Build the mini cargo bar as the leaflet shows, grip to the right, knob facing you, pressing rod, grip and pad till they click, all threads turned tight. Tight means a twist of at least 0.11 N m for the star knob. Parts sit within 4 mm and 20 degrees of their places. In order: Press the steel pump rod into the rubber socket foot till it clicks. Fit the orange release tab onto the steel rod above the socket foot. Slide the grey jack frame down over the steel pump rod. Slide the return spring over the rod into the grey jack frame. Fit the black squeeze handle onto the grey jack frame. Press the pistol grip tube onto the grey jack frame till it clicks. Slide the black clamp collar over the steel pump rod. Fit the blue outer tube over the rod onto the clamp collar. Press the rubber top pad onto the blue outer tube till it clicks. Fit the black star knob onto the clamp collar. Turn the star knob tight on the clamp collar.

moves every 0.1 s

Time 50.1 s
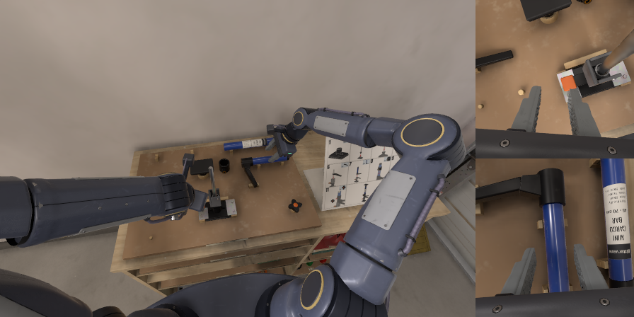C550 R532659390461591516484476596043e590571318 L465641332497589546595517472030e430534262

L469514517484523512500
L468514517484524512500
L467514517484524512500
L466515518484525512500
L466514519484525513500
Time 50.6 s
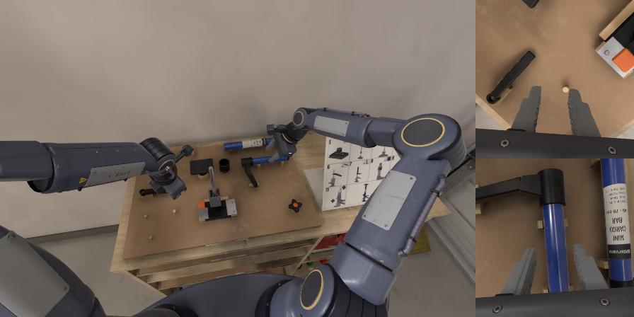C550 R532658389461591516484476596043e590571318 L447649342490598519567520429030e422542279

L466513519484524513500
L466513518484523512500
L467512518485523512500
L470511517486522511500
L475509514489517509500
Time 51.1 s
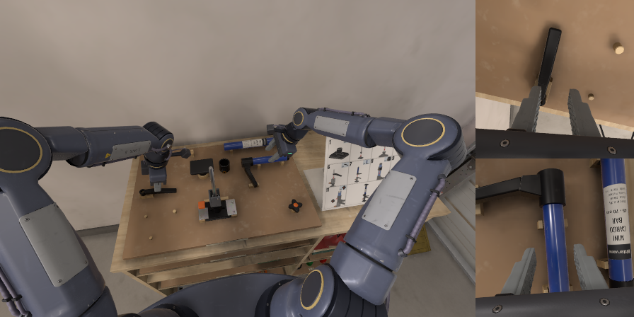C550 R532658389461591516484476596043e590571318 L429656353471596497526505404030e421554296

L484505508493511506500
L493501503
L499499500500501501500
L500499499
hold
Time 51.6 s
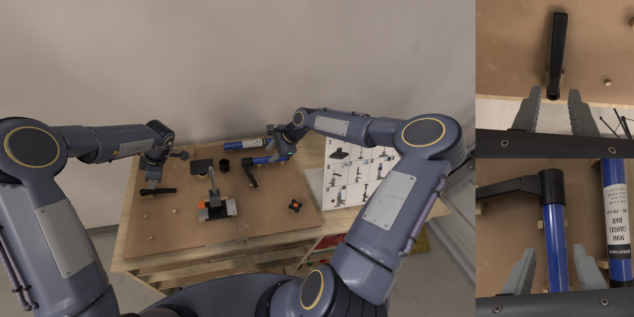C550 R532658389461591516484476596043e590571318 L425658355466594494516500401030e421557299

L497506499
L494515498
L492521498
L492520498
L493518498
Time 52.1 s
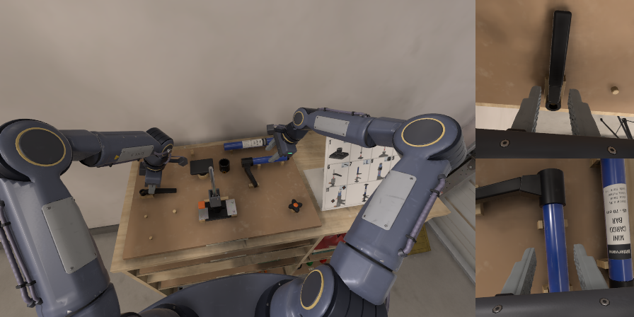C550 R532658389461591516484476596043e590571318 L422665355466594494516500401030e420560302

L494516498
L495512498
hold
hold
L500499499500500500470
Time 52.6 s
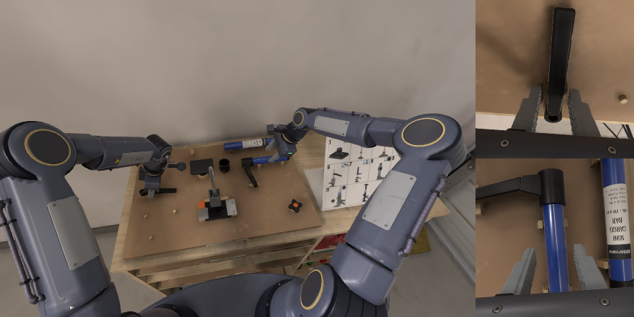C550 R532658389461591516484476596043e590571318 L420671355466594494516500401030e419563304

hold
hold
hold
hold
hold
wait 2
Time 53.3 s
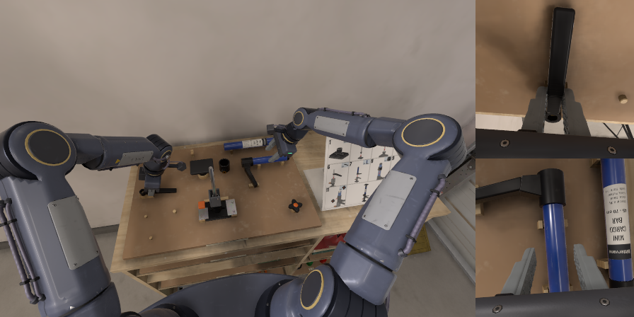C550 R532658389461591516484476596043e590571318 L420671355466594494516500401017e419563304

L503483498
L509466497
L521457495
L531455493
L535455492
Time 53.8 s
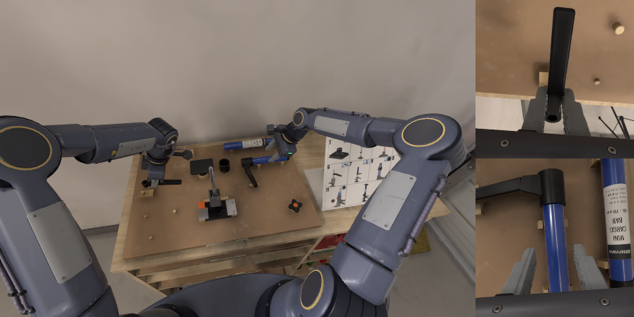C550 R532658389461591516484476596043e590571318 L431651353466594495516500401017e422555297

L536455492e517482487
L537455492
L538454492
L536456491
L537456491
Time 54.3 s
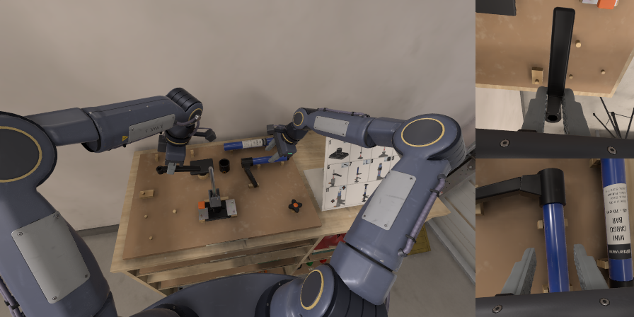C550 R532659389461591516484476596043e590571318 L451627348466594495516500401017e430546290

L538458491
L541462490
L543469488
L541477487
L536484489
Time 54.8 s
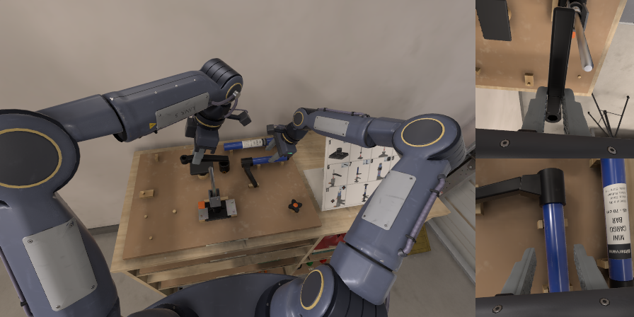C550 R532659389461591516484476596043e590571318 L474609343466594494516500401017e440544289

L526490491
L514495494
L503498497501500499500
L499500499
hold
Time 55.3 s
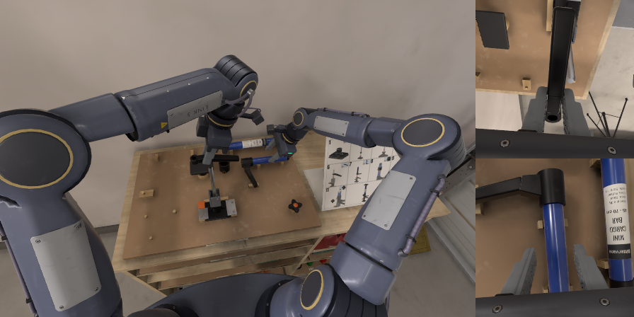C550 R532659389461591516484476596043e590571318 L480608341466594495516500401017e444544289

L501500499
L511501496
L520502492
L522502492
L519502493
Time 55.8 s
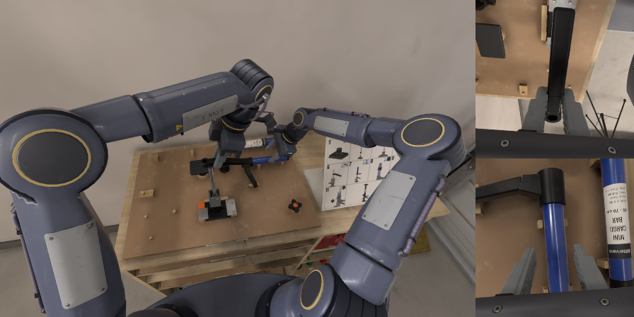C550 R532659389461591516484476596043e590571318 L488609339466594495516501401017e448545291

L511504496
L503506498
L499506499
L499506499
hold
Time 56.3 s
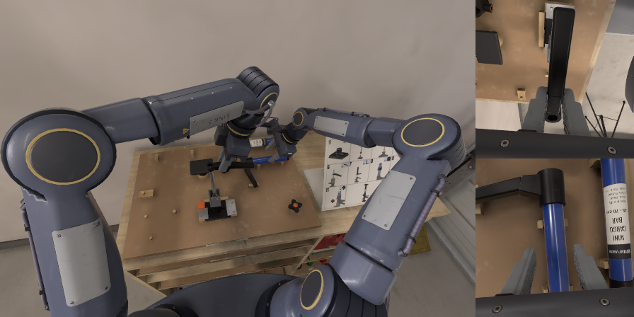C550 R532659389461591516484476596043e590571318 L490612338466594495516500401017e450546292

hold
hold
R495508501 L499519499
R491517503 L499538499e504506508
R490520504 L499549499
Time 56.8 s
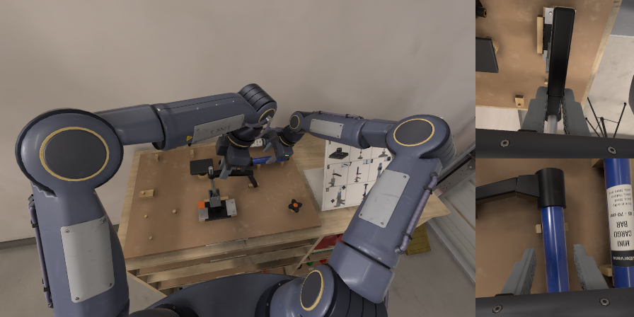C550 R530664390461591516484476596043e589574320 L490623338466594495516500401017e450547294

R492518502 L499549498
R493516502 L499546498
R493513502500500500460 L499540499
R496508500500500500460 L499532499
R499502499501500500460 L499522499500500500514
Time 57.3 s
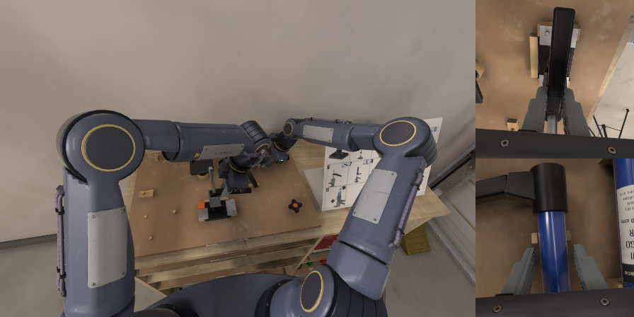C550 R527671392461591516484476596043e586579325 L490646338466594495516500401017e453553301

L499511498
R499498499500500500463
L499499499500500499500
hold
hold
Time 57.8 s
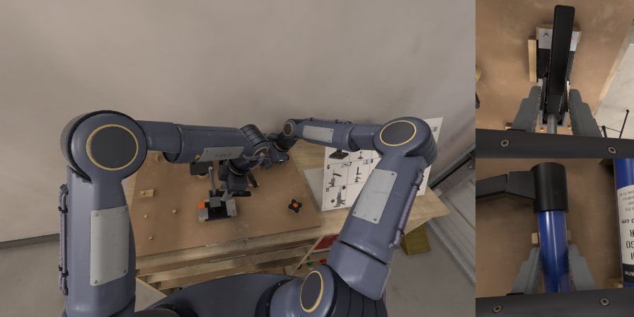C550 R527671392461591516484476596028e586578325 L490647338466594494516500401031e453554302

hold
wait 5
L505483502500499500500
R499495499 L509470509501496498527
R499480498500499500500 L504475527503487494500
R498465495502497498500 L494488544504478490500
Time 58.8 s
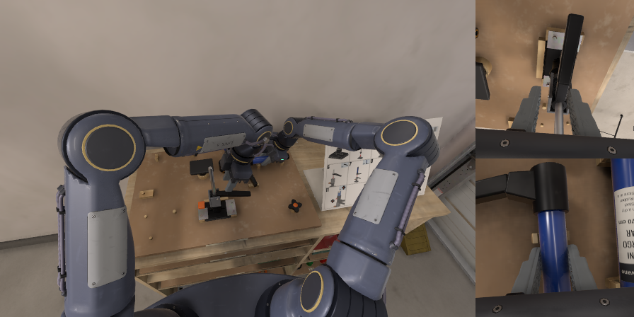C550 R526668392461590516484476596028e586577324 L492639344471595494525501403031e452554302

R494456486506491493500 L486496550505474489500e490514514
R490453476511485488500 L482500547506473489500e483515514
R488453471513481486500 L473500536508473489500e470510508
R486454469514479485500 L462500525509474489500
R486454468515478484500 L455500511509476491500e456493487
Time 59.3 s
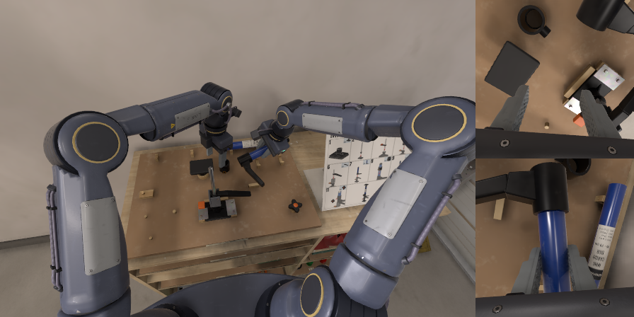C550 R522643379475593526451465580028e581555308 L480638367495600496569501428058e440559306

R486453468515478484500 L453499501508479493500e455490482
R486453468514478485500 L459499497506484494500
R486454469514478485500 L469499497505488496500
R486453469514478484500 L484500497503493498500
R486454470514479484500 L496499498
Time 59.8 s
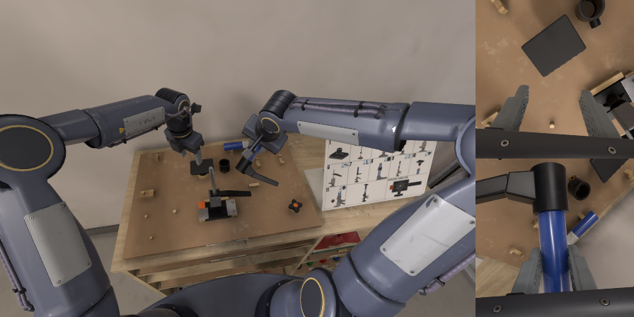C550 R514618363488589545414468541028e576540287 L462638367504600507586500450058e424554298

R486454471515479485500
R485454470514479485500
R485454470514479485500
R485457472513480486500
R488465477511484488500
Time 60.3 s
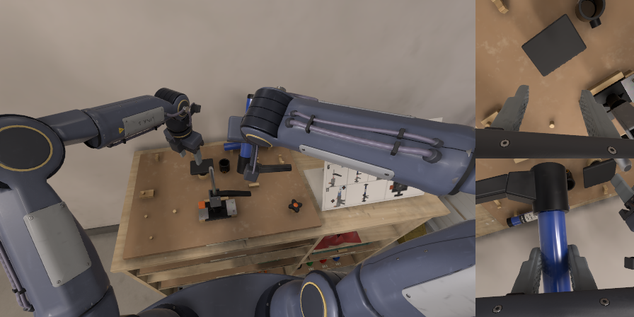C550 R506594347491577563400491497028e575535266 L461638367504600507586500450058e424554298

R491472482509488491500
R495484490505493495500
R498494496
hold
hold
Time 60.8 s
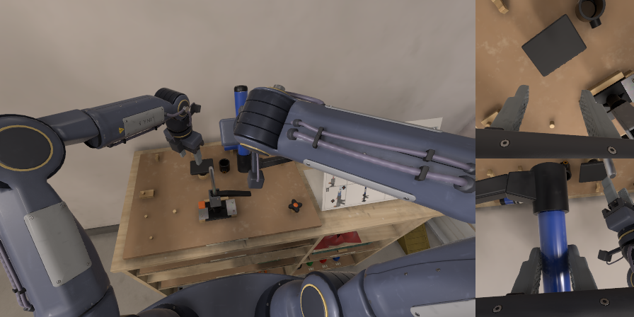C550 R504586343490572569401500485028e575535260 L461638367504600507586500450058e424554298

hold
hold
R501500499
hold
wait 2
R486500497508495502500
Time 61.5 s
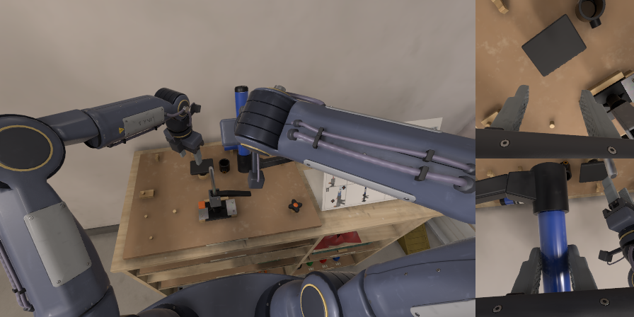C550 R503586343489571570401500485028e575535260 L461638367504600507586500450058e424554298

R470501496516490505500
R464501494520488505500
R462502493521488505500 L500499499
R465502493518489505500
R470501494515490505500
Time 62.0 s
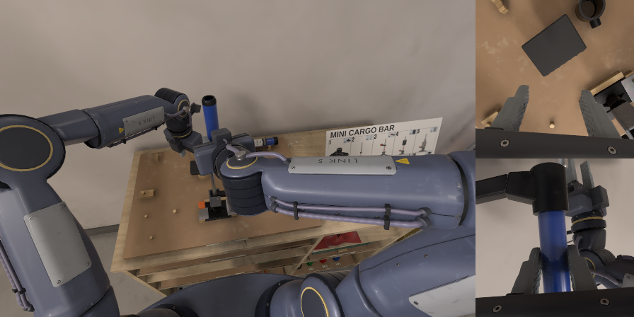C550 R485588341467541585407500464028e574535269 L461638367504600507586500450058e424554298

R483502495509493503500
R494504497
R500506498
R501506499
hold
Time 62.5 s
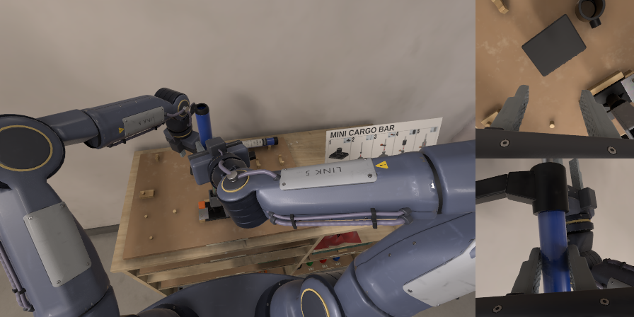C550 R482591340463536585408500460028e573536276 L461638367504600507586500450058e424554298

R500500499
hold
hold
R501516499
R501533499
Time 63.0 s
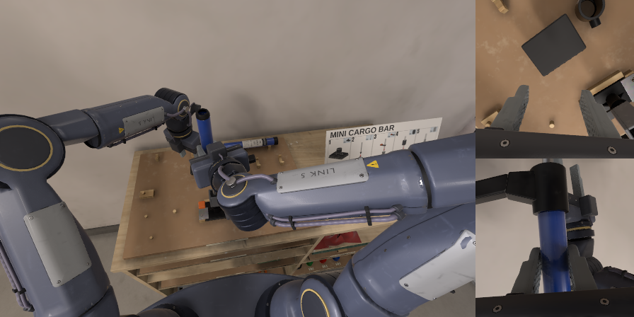C550 R482596340463536585408500460028e572536279 L461638367504600507586500450058e424554298

R500541499
R500543498e479516554
R500542498e477519553
R500535499
R500525499
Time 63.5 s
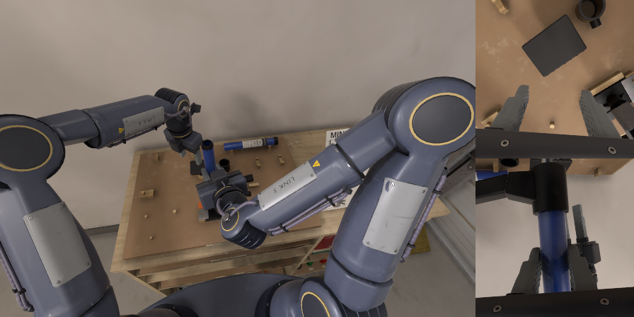C550 R482618340463536585408500460028e561544305 L461638367504600507586500450058e424554297

R501516499
R501512498
R500510499
R500510499
R501513499
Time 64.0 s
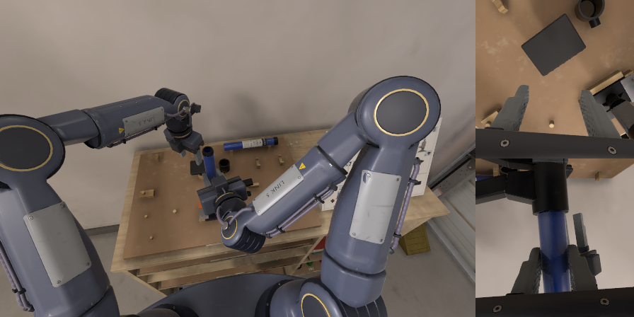C550 R482622340463534586408500460029e556548312 L461638367504600507586500450058e424554298

R501514499
R501512499
R501507499
R501502499
R501499499
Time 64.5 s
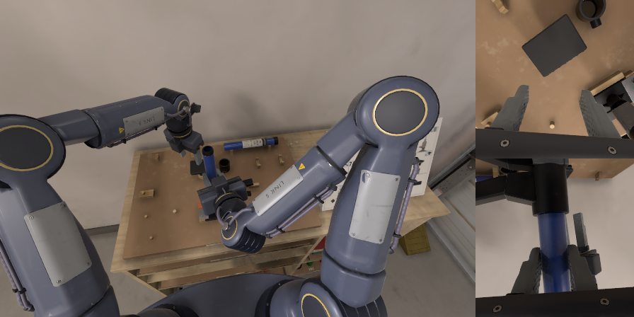C550 R482622340463535586408500460028e556548312 L461638367504600507586500450058e424554298

R501498498
R501499498
R500500498
hold
hold
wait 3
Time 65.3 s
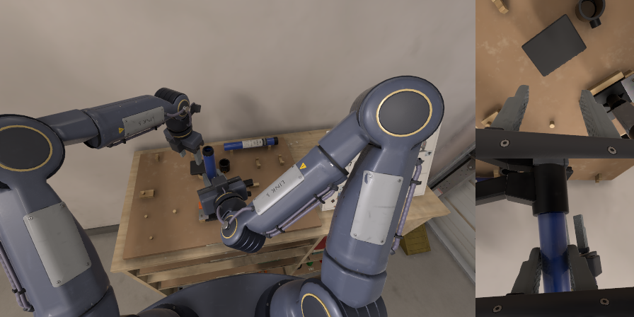C550 R482622340463536586408500460028e556548311 L461638367504600507586500450058e424554298

R501501499499500500514 L501503502504507495525
L501508506507515489500
R500501499 L500509508509519487500e467516499
L501510508510520486500e460525501
L502510509511520485500e458531502
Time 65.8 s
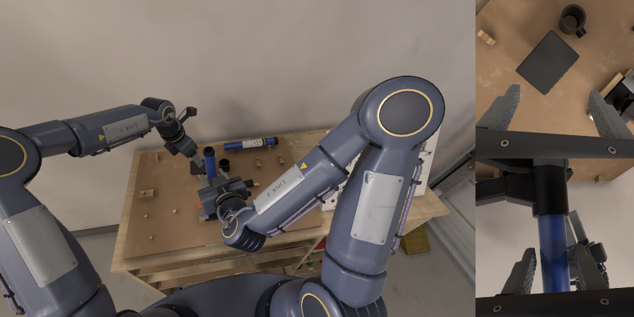C550 R482622340463536585408500460042e557548311 L462642371525596515569493428083e411560297

R501498496 L502510508510520485500e459537503
R507492484 L501509507510521485500e461544504
R514485473500501500528e512486476 L501508507510520485500e465549504
R521477476497505499500e529480459 L501507505509518486500
R525471487493508498500e542477435 L501506505508515488500
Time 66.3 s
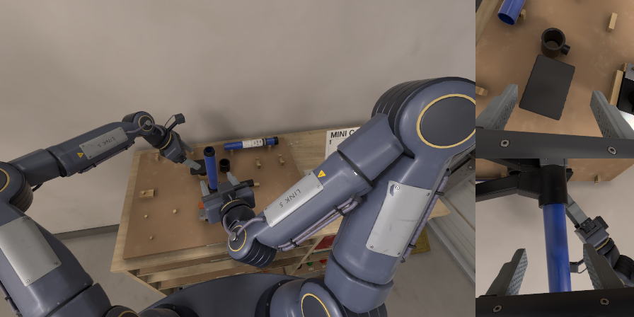C550 R486618332464537586408500461064e563542300 L463647374553583517539493408083e392583298

R527468493490509497500e543478413 L502505504507513490500e485540504
R526469498489510497500e529484402 L501504502506511493500e489537504
R524468502489510498500e513493406 L500504502505509494500
R523470505486512501500e506501435 L501503501503506495500
R523475508482516504500 L501501500501503498500
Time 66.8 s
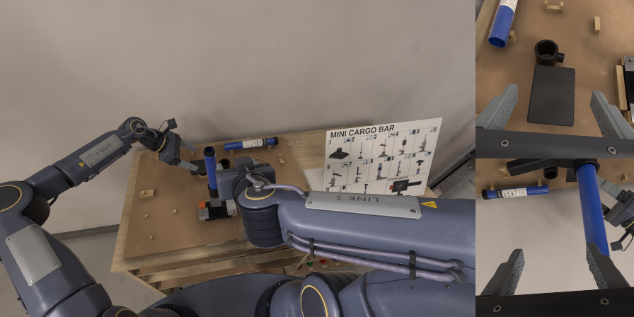C550 R501600332483557581402497482070e576536255 L463650377569571512517500401083e387600301

R522483512479518508500
R516494513478518511500 L501499500500500500500
R511503513478518512500
R507509514479517513500
R504512514481517515500
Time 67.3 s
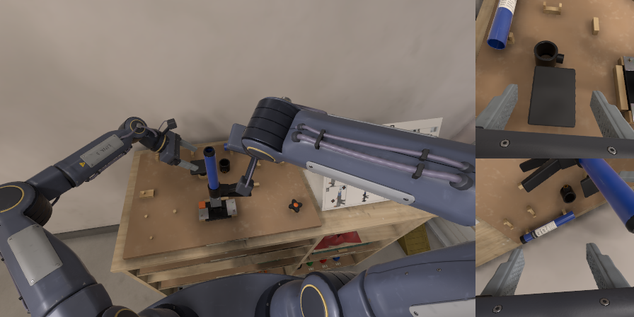C550 R508597339492583555405477521070e575535261 L463650377570571511516500401083e387600301

R501514514481517516500
R500515514481517516500
R499516515482516516500
R498517515482516516500
R497517515481517516500
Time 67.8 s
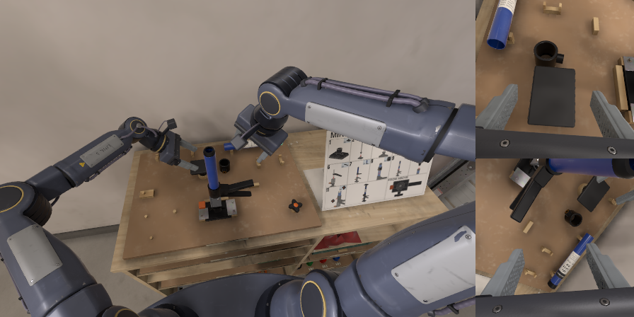C550 R508606348477593527428465559070e575537277 L463650377570571511516500401083e387600300

R497515515482517516500
R497515516481517517500
R497516517482516517500
R496517518482516516500
R495520520482517516500
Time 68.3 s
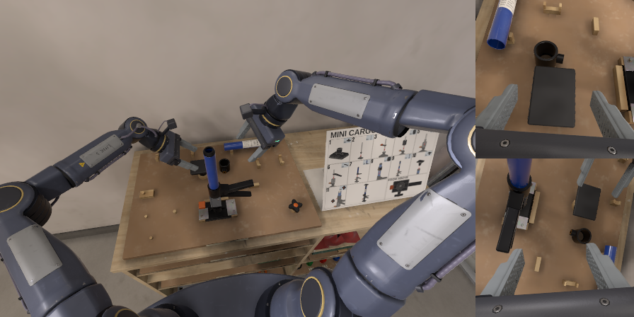C550 R506615357453588505462475589070e578543293 L463650377570571511516500401083e387600300

R493524522481517517500
R491531524482516516500
R488539528485514514500
R485543527489510511500
R483547525494506506500
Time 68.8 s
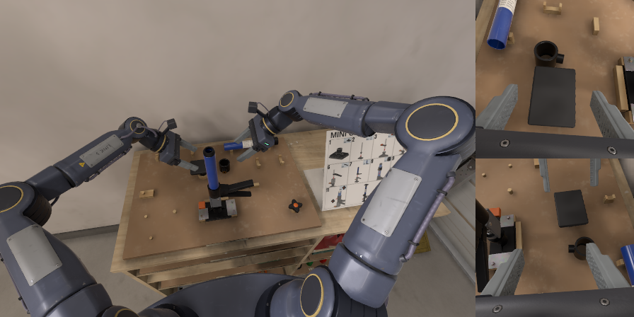C550 R500634372431572496492498600070e581560315 L463650377570571511516500401083e387600300

R483548523498503503500
R483545521500501501500
R486539517
R488531513
R493519508
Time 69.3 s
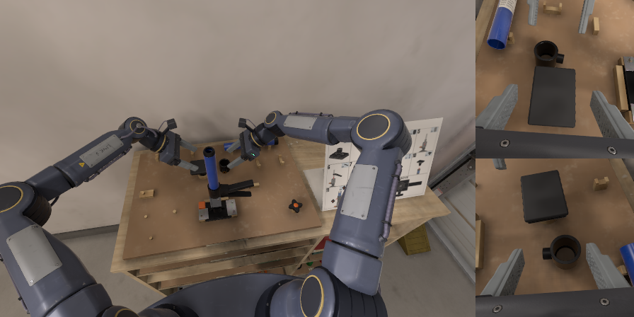C550 R492656382429570495494501600070e576579330 L463650377570571511516500401083e387600300

R497508502
hold
hold
hold
R496509500500501499500
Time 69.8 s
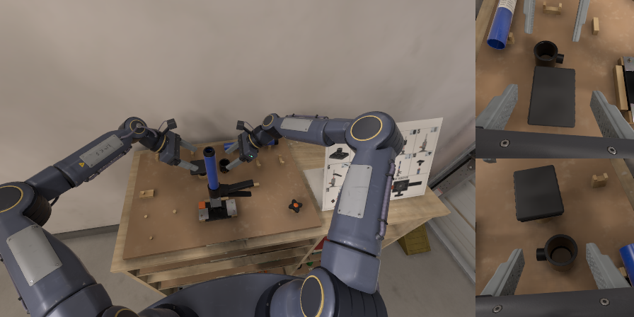C550 R491660384429570496494500600070e575580332 L463650377570571511516500401083e387600300

R492518500
R491521499500501500500
R492518499
R493516499
R494514499
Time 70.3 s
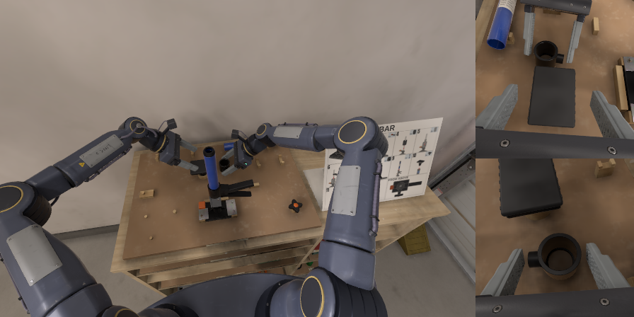C550 R486671384429571497496500600070e572587335 L463650377570571511516500401083e387600300

R497509498
hold
hold
R500499500501500500460
R500499500500500500460
R500499499500500500460
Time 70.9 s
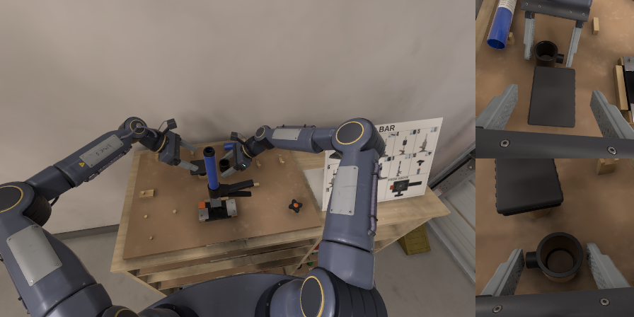C550 R486672384430571497496500600070e571588336 L463650377570571511516500401083e387600300

hold
R500499499500500500460
R500499499500500500490
R500499499500500500490
R501499499500500500490
hold
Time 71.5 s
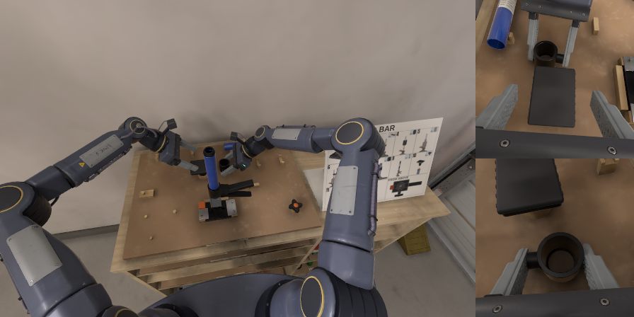C550 R486672384430571497496500600057e571588336 L463650377570571511516500401083e387600300

hold
hold
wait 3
R500483497
R501466494
R502454487501499500500 L500499498
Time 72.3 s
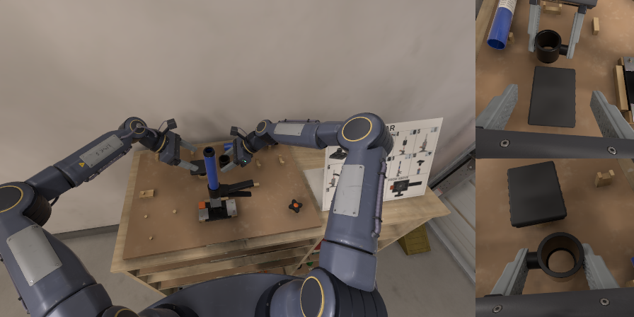C550 R486663382430571497496500600057e572583334 L463650376570571511516500401083e387600300

R503450481500498500500
R505448478
R505448477500498500500
R505447477500498500500
R504448477499498500500
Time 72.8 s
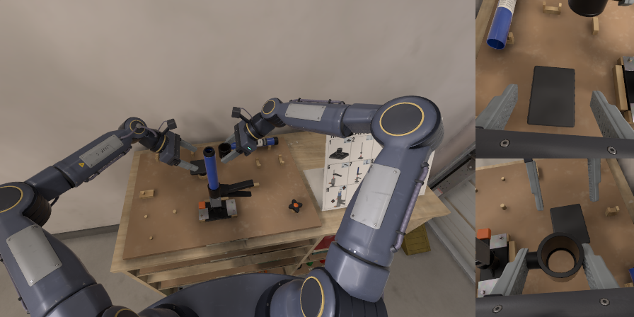C550 R488634370430571495493500600057e576563320 L463650376570571511516500401083e387600300

R504448477
R504448477500498501500
R505447477500497501500
R504449477
R502449476500498500500
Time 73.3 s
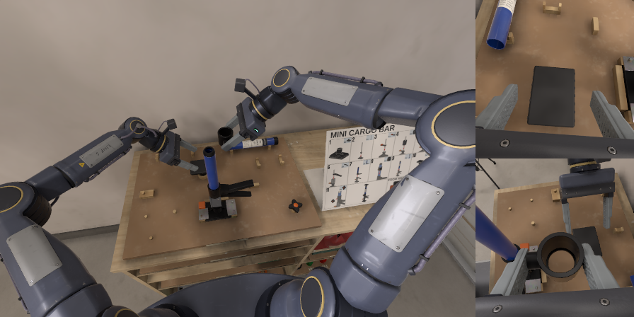C550 R490609359430571493490500600057e578549303 L463650377570571511516500401083e387600300

R499450474500497500500
R492457473500497500500
R486466472500497500500
R482481476500497500500
R481492481
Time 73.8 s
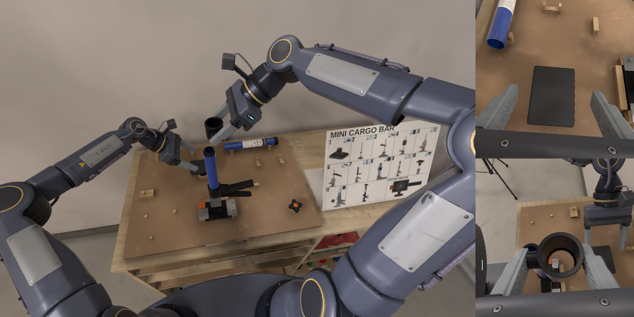C550 R485589346431571490485499599057e576542291 L463650377570571511516500401083e387600300

R488498490499499500500
R497499496
hold
hold
R500501490
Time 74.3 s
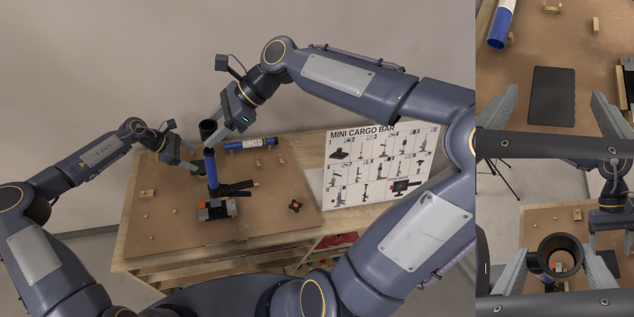C550 R482588343431571489484500599057e575542292 L463650377570571511516500401083e387600300

R500503481
R500502479501500501500
R500502483
R500504491
R501505497
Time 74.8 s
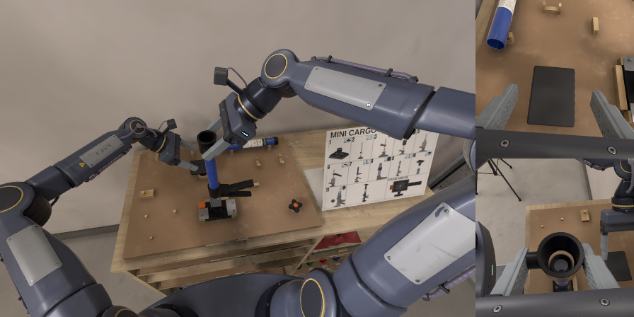C550 R481590335430571489484499599057e576539285 L463650377570571511516500401083e387600300

R501506499
R501506498
hold
R500500499
R500500499
hold
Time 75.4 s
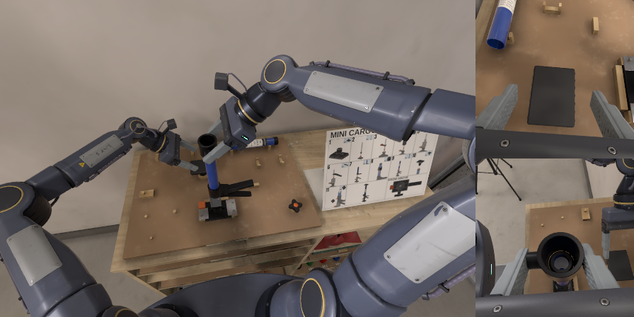C550 R481593335430571489484500599057e576540285 L463650377570571511516500401083e387600300

R501502499
R501514499
R500529500
R500539500
R501542500
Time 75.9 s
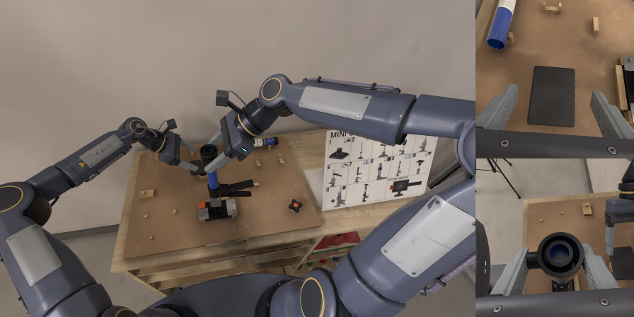C550 R481604335430571489484500599057e577541289 L463650377570571511516500401083e387600300

R501542500
R501542500
R501537500
R501530499500500499500
R500523499
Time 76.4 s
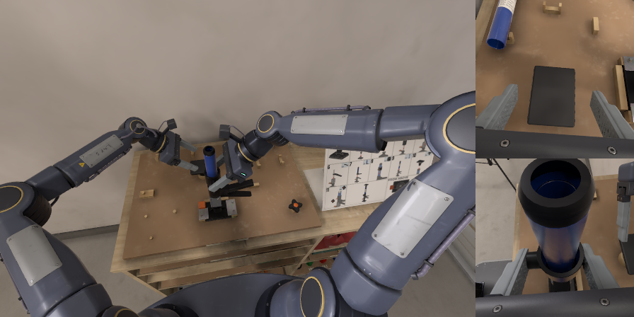C550 R481625336430571489484500599057e578547300 L463650377570571511516500401083e387600300

R500516499500500500514
R501508500
hold
hold
hold
hold
